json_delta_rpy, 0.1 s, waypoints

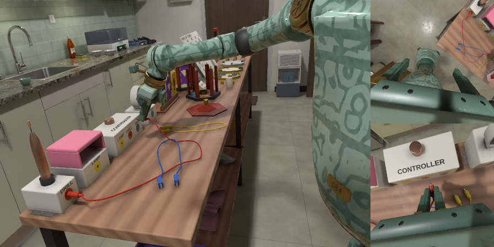R 489 -517 94, 41 -18 -90, -39 -92 1, 11. L 412 -5 437, 0 0 -100, 0 -100 0, 110. Base. Camera 444 367 406, -10 -92 -37, -99 14 -9

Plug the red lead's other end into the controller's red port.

{"right": {"position": {"x": 11.3, "y": 8.5, "z": -30.0}, "grip": 0.00}, "left": {"position": {"x": 0.8, "y": -0.2, "z": -0.4}, "rotation": {"roll": 0.0, "pitch": -0.1, "yaw": 0.0}}, "base": {"forward": -0.1, "left": 0.1, "turn_left": 0.1}}
